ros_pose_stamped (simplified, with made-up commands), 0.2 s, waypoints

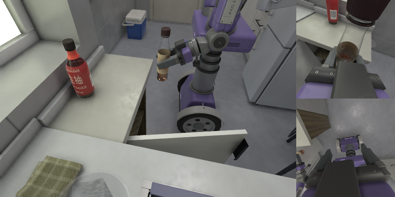R 430 11 1101, 0 0 -100, 0 -100 0, 94. L 324 482 889, 90 12 -42, 14 -99 0, 51. Camera 296 1066 1266, 9 -70 -71, -99 -13 0
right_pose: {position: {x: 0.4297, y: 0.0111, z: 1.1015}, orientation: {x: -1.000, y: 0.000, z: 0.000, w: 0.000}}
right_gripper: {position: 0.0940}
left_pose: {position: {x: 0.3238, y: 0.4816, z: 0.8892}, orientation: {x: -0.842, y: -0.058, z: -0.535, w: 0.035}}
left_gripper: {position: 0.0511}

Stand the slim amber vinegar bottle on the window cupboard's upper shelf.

right_pose: {position: {x: 0.4297, y: 0.0111, z: 1.0805}, orientation: {x: -1.000, y: 0.000, z: 0.000, w: 0.000}}
left_pose: {position: {x: 0.3235, y: 0.4806, z: 0.8682}, orientation: {x: -0.842, y: -0.059, z: -0.535, w: 0.036}}
left_gripper: {position: 0.0452}
